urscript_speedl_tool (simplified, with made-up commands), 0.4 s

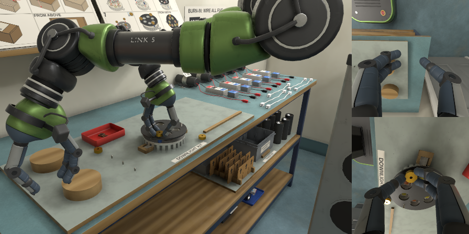R -46 349 745, -2 100 2, -91 -3 40, 15, tips 0 -17 145, 12 15 146, -12 15 146. L -226 291 415, 0 100 0, -71 0 -71, 36, tips 0 27 146, 12 -26 147, -12 -26 146. Base. Camera 425, 0 38 93, 100 0 0

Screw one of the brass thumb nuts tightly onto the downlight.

right: speedl(in_tool([0.006, 0.002, 0.000, 0.02, -0.04, 2.21]), a=5)
right: rq_move(254)
right: set_thumb([0.000, 0.000, 0.000])
right: set_index([0.000, 0.000, 0.000])
right: set_middle([0.000, 0.000, 0.000])
left: speedl(in_tool([0.000, -0.001, 0.000, 0.00, 0.00, 0.00]), a=5)
left: rq_move(182)
left: set_thumb([0.000, 0.000, 0.000])
left: set_index([0.000, 0.000, 0.000])
left: set_middle([0.000, 0.000, 0.000])
set_base([0.000, 0.000, 0.000])
